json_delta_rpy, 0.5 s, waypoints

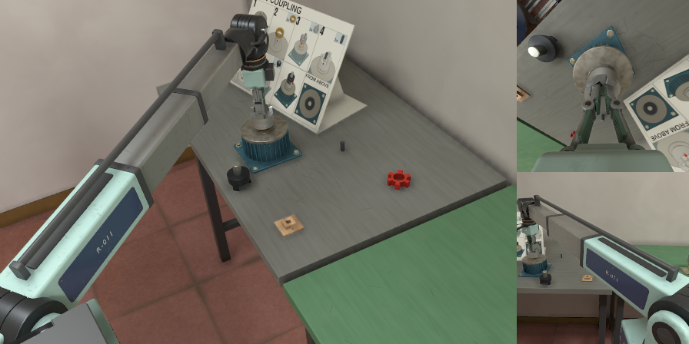R 494 -714 142, 0 -1 -100, 78 -63 1, 7. Base. Camera -673 -97 975, 70 -35 -62, -53 -84 -13

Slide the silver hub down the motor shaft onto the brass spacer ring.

{"arm": {"position": {"x": -2.1, "y": -2.9, "z": 23.1}, "rotation": {"roll": 0.5, "pitch": 0.2, "yaw": 0.0}, "grip": 0.09}}
